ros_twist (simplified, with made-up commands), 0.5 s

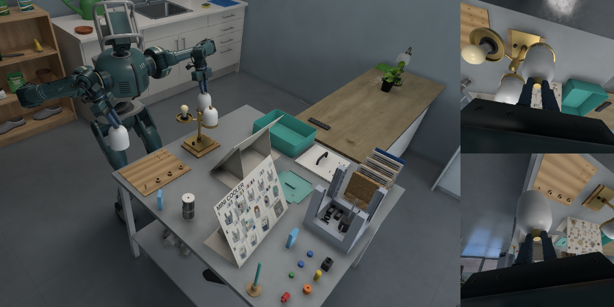R 465 -313 412, 35 25 -90, -55 83 1, 18. L 377 277 320, 25 0 -97, 1 100 0, 18. Base. Camera 1509 -851 1193, -49 60 -63, 74 67 8

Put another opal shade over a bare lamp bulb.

right_twist: {linear: {x: 0.000, y: 0.000, z: 0.000}, angular: {x: 0.00, y: 0.00, z: 0.00}}
right_gripper: {position: 0.000}
left_twist: {linear: {x: -0.001, y: 0.000, z: -0.011}, angular: {x: 0.00, y: 0.00, z: 0.00}}
left_gripper: {position: 0.000}
cmd_vel: {linear: {x: 0.000, y: 0.000}, angular: {z: 0.000}}
